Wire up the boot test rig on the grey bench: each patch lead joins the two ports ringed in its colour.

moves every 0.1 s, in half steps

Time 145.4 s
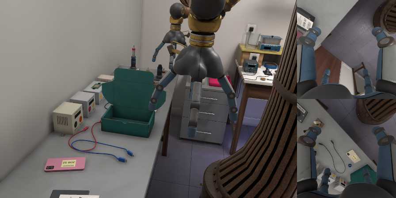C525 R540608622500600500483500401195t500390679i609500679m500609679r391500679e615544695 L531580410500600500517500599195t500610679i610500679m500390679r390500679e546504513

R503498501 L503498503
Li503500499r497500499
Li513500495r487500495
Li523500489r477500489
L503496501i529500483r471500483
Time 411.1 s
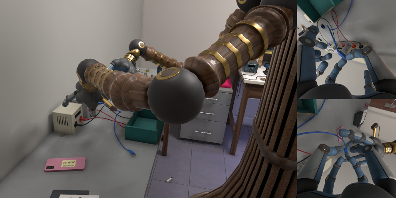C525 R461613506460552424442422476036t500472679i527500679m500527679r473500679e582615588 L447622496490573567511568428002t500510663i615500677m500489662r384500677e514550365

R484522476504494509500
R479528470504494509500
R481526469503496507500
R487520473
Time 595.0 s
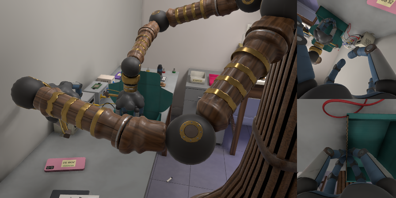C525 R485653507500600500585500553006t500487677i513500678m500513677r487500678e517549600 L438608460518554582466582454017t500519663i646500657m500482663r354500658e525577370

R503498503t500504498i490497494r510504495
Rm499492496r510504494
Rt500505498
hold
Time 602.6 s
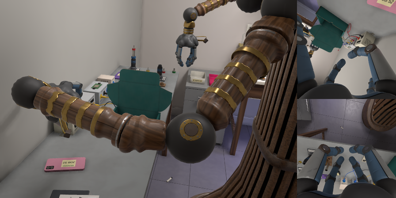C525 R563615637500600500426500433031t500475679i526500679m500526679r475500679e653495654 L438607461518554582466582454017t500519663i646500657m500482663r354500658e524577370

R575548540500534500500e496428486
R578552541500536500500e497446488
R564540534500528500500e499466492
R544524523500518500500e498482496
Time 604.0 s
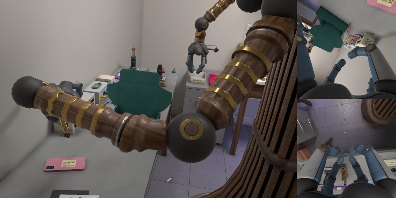C525 R581628647500600500410500457031t500475679i526500679m500526679r475500679e654482651 L439607461518554582466582454017t500519663i646500657m500482663r354500658e524577370

hold
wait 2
R499498498
R495498498
R490500496501502502500
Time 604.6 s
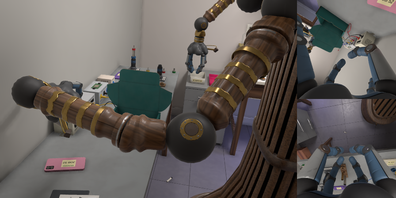C525 R580628647500600500410500457031t500475679i526500679m500526679r475500679e653482652 L439607461518554582466582454017t500519663i646500657m500482663r354500658e524577370

R483500496e500518506
R479500496499502503500e499522507
R472500494500502504500e495524509
R466500492500502504500e491528510
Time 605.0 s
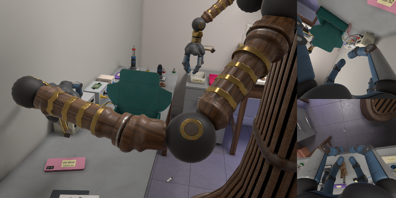C525 R574628646497600500409497459031t500475679i526500679m500526679r475500679e653486653 L439607461518554582466582454017t500519663i646500657m500482663r354500658e524577370

R461498495500504504500e496532510
R456496492500504506500e491538510
R453496491499506507500e491540510
R449496491499506507500e496548510
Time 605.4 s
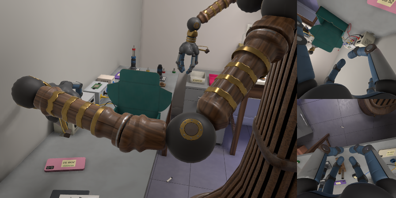C525 R564628645493600499408493463031t500475679i526500679m500526679r475500679e652494655 L438607461518554582466582454017t500519663i646500657m500482663r354500658e524577370

R445494493499506507500e489552511
R442492491499508509500e487552510
R440488490498510510500e490554508
R437486489498510510500e492560508
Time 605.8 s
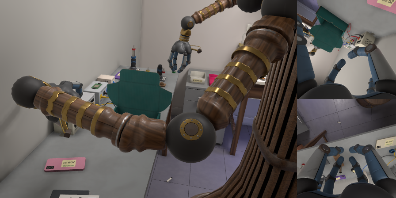C525 R550626643487599498406487469031t500475679i526500679m500526679r475500679e650505657 L438607461518554582466582454017t500519663i646500657m500482663r354500658e524577370

R435484490498510510500e484562509
R434482488498512510500e487568505
R435480490496514510500e484572502
R438478491494516511500e485570500
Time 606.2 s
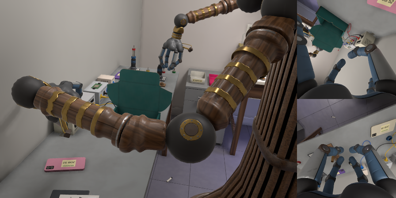C525 R535622642480598497404480479031t500475679i526500679m500526679r475500679e648519658 L438608461518554582466582454017t500519663i646500657m500482663r354500658e524577370

R440476492494516511500e484568498
R441472494494518511500e483568496
R443470493493518509500e478574494
R446470496493518509500e479574491
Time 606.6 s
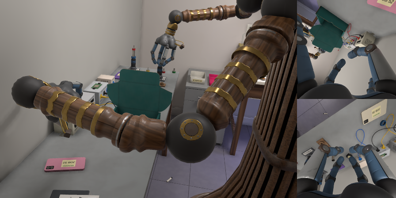C525 R521616641473596494404472493031t500475679i526500679m500526679r475500679e644534657 L439607461518554582466582454017t500519663i646500657m500482663r354500658e524577370

R451472497491520510500e478574488
R456470499489522509500e480574484
R462470503489522509500e479574481
R467472503489522509500e478572479
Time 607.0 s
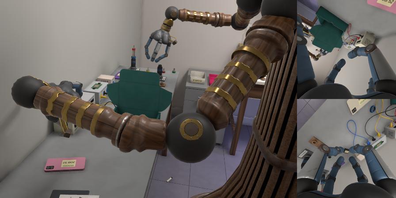C525 R511609641465593491407466511031t500475679i526500679m500526679r475500679e640550653 L438607461518554582466582454017t500519663i646500657m500482663r354500658e525577370

R471474503488524507500e476570478
R476476506487524505500e475568476
R481480506484522504500e476566473
R487482505484522504500e477562471
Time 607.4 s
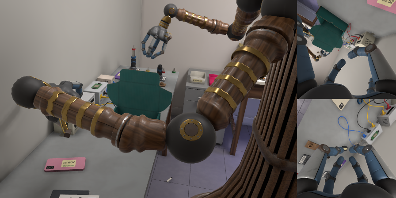C525 R506605643460591487412465532031t500475679i526500679m500526679r475500679e636565648 L438607461518554582466582454017t500519663i646500657m500482663r354500658e525577370

R492484508484524504500e476560469
R494488507484524502500e476558469
R497492508484522502500e476554469
R500494506484520502500e478550468
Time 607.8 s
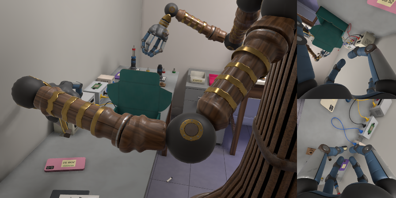C525 R504602645455588483420469551031t500475679i526500679m500526679r475500679e632578641 L438607461518554582466582454017t500519663i646500657m500482663r354500658e525577370

R505496507483520501500e478548468
R507500506482520499500e478544468
R509502505484518498500e480540467
R510504504484516498500e481536469
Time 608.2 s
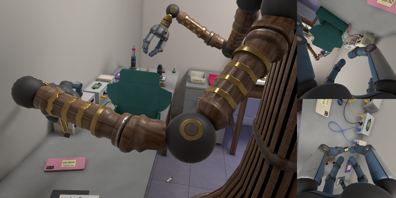C525 R506603646453585478428478566031t500475679i526500679m500526679r475500679e628588633 L438607461518554582466582454017t500519663i646500657m500482663r354500658e525577370

R512506502485516500500e483534470
R513508501487514499500e486532471
R513508501488512496500e485526474
R511508500488512496500e484522478
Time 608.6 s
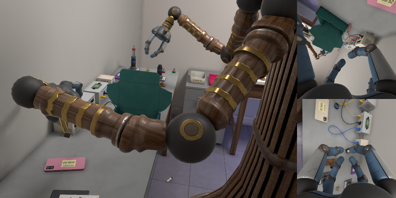C525 R508605646452583473435486575031t500475679i526500679m500526679r475500679e625595626 L438607461518554582466582454017t500519663i646500657m500482663r354500658e525577370

R511508500488510498500e487520479
R510506498490510498500e490518480
R510506498491508499500e489514485
R508504499493506499500e493512488
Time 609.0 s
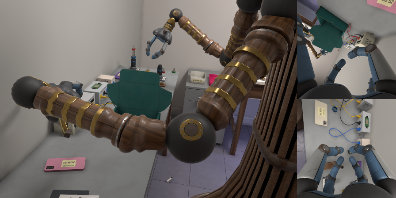C525 R510606646450582470441493580031t500475679i526500679m500526679r475500679e623600621 L438608461518554582466582454017t500519663i646500657m500482663r354500658e525577370

R508504499495504498500e492508492
R506502498497502499500
R504500498497502499500
hold
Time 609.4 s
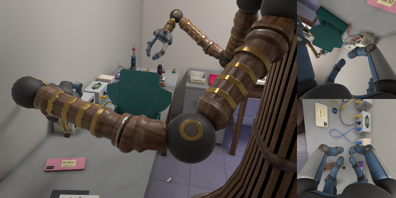C525 R510607646451581469442496581031t500475679i526500679m500526679r475500679e623601620 L438607461518554582466582454017t500519663i646500657m500482663r354500658e525577370

hold
hold
hold
R504500500
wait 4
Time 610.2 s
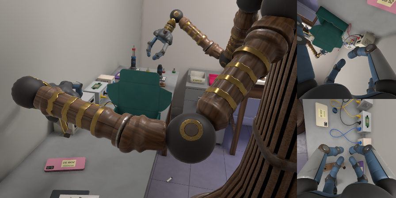C525 R511607646451581469442496581031t500475679i526500679m500526679r475500679e623601620 L438607461518554582466582454017t500519663i646500657m500482663r354500658e525577370

R499496498
R497494499501502502500
R495492498e490504496
R492488497499504503500e484506494
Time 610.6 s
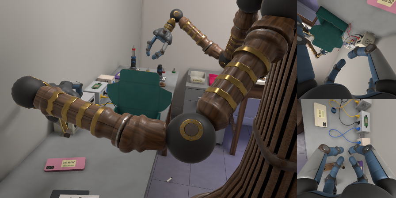C525 R510606646450581470443495582031t500475679i526500679m500526679r475500679e622601620 L439607461518554582466582454017t500519663i646500657m500482663r354500658e525577370

R490486496498506505500e482508492
R486484497498506505500e481508491
R483482496498506505500e476508490
R483480496498508505500e476510488
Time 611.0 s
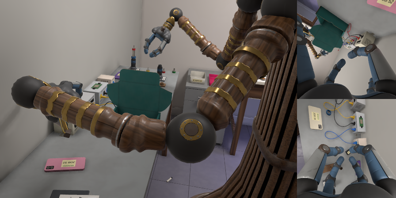C525 R506603646445578471447495585031t500475679i526500679m500526679r475500679e618603618 L438607461518554582466582454017t500519663i646500657m500482663r354500658e525577370

R482480494498510505500e474514485
R482480492496512506500e471514482
R482478494494514507500e471514477
R482478494494514507500e470516476
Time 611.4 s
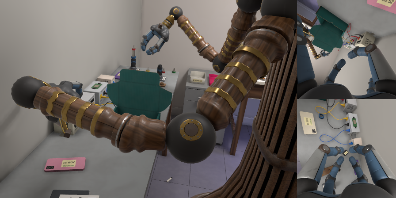C525 R501598645439575474456496590031t500475679i526500679m500526679r475500679e612606614 L438607461518554582466582454017t500519663i646500657m500482663r354500658e525577370

R482480494494514507500e470516474
R484482494492516508500e468518470
R487484495492518506500e468520466
R491488495490520506500e471520462
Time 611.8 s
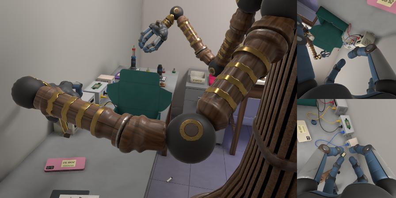C525 R497594644433570477468500595031t500475679i526500679m500526679r475500679e605610607 L438607460518554582466582454017t500519663i646500657m500482663r354500658e525577370

R496492495489520505500e475520461
R500496494487520505500e476520458
R502500495486522504500e476520454
R506506498486524502500e480518452
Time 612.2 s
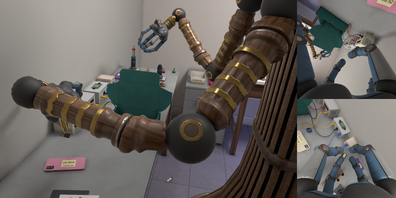C525 R497594644427566482484510598031t500475679i526500679m500526679r475500679e600614598 L438607460518554582466582454017t500519663i646500657m500482663r354500658e525577370

R511512495485524500500e484518450
R517518495484526498500e487518449
R523524497482526499500e494518448
R527530497481526497500e498516449
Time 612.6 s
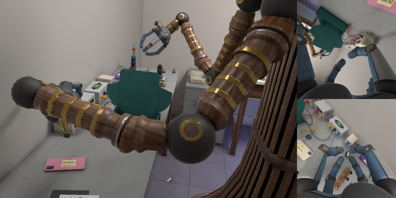C525 R500599643425565487503523597031t500475679i526500679m500526679r475500679e598618586 L438608460518554582466582454017t500519663i646500657m500482663r354500658e525577370

R533536497482526494500e500516448
R538538497484526492500e505514448
R545542499484528492500e510512450
R549544499483528490500e517512452
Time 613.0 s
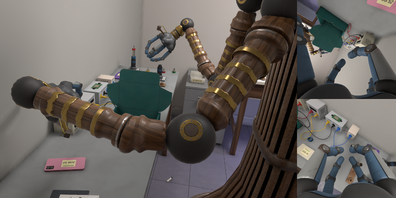C525 R509608643427568494525535590031t500475679i526500679m500526679r475500679e599622574 L438608460518554582466582454017t500519663i646500657m500482663r354500658e525577370

R555546497485528489500e520510455
R560548499486528486500e523510456
R565548499486526486500e526508459
R570546501486526486500
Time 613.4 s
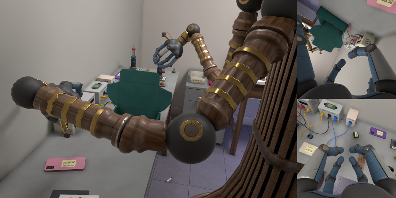C525 R523619642433574501546541578031t500475679i526500679m500526679r475500679e605624564 L438607460519554582466582454017t500519663i646500657m500482663r354500658e525577370

R572544502488526486500
R575542503491526484500
R577540503491526484500e538502471
R580534504493526483500e543500478
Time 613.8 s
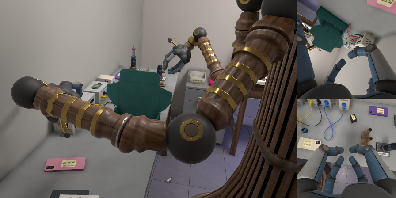C525 R538627643441580507564541565031t500475679i526500679m500526679r475500679e612625557 L439607460519554582466582454017t500519663i646500657m500482663r354500658e524577370

R590534508494528481500e548500480
R591530510495526483500e546498481
R580522510496522486500e540498486
R576516512498522486500e537496489
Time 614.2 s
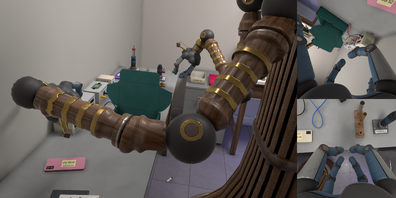C525 R557634645453587514580534550031t500475679i526500679m500526679r475500679e623624552 L439607460518554582466582454017t500519663i646500657m500482663r354500658e524577370

R572512511500520485500e534496492
R568508513501518487500e533496495
R564504513502518488500e532496498
R559502512502516488500e530494500
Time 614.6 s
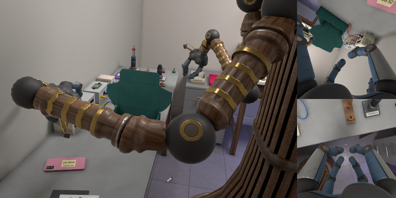C525 R572635648465591521589526538031t500475679i526500679m500526679r475500679e631623550 L438608460519554582466582454017t500519663i646500657m500482663r354500658e524577370

R555500512502514490500e527494502
R548496512502512490500e522494502
R541496511501512493500e519496503
R536496509502510495500e519496503
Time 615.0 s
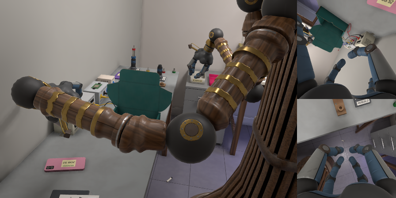C525 R582635650472593525593520530031t500475679i526500679m500526679r475500679e636622550 L438608460518554582466582454017t500519663i646500657m500482663r354500658e524577370

R531496507502508495500e516498502
R525496507502506495500e510496502
R518498506e507498501
R510498502501502497500e505500502
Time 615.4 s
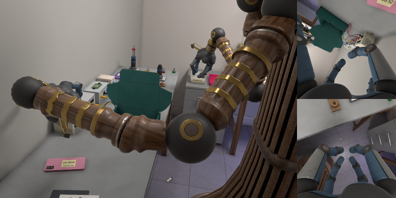C525 R587634652476593527595517527031t500475679i526500679m500526679r475500679e639621551 L438607460518554582466582454017t500519663i646500657m500482663r354500658e524577370

hold
R503500501
hold
R503500501
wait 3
R503500501
hold
hold
R501502502
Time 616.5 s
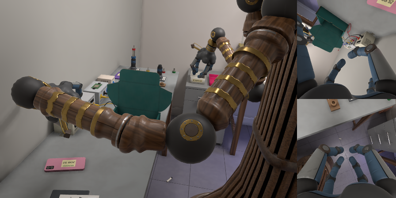C525 R587634652477593527595516526031t500475679i526500679m500526679r475500679e640621551 L438607460518554582466582454017t500519663i646500657m500482663r354500658e524577370

R501504502
R500512500500498500500
R499522498500496500500
R497532497497494499500
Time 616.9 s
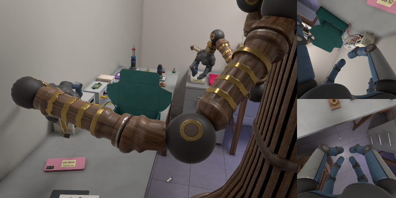C525 R587638652477594527595516528031t500475679i526500679m500526679r475500679e641621550 L438607460518554582466582454017t500519663i646500657m500482663r354500658e524577370

R496544495497494499500e524492494
R497554493498492496500e537488491
R500564489497490497500e541486489
R500574485497488497500e545484488
